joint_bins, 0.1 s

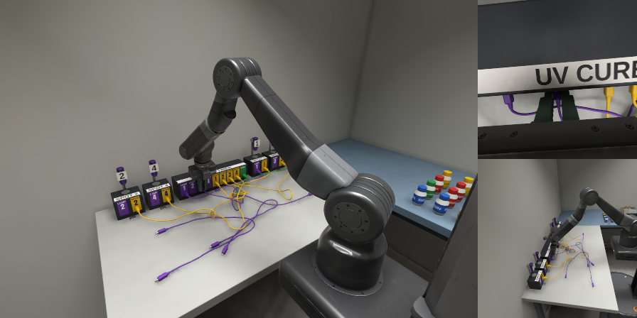R joints -17 61 69 -4 41 20, 692 112 43, 18 0 -98, 0 -100 0, 11. Torso joints 495. Base. Camera -173 452 585, 78 -48 -40, -53 -85 -2

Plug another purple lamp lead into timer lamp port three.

127 126 133 128 125 129 0 128 128 128 128
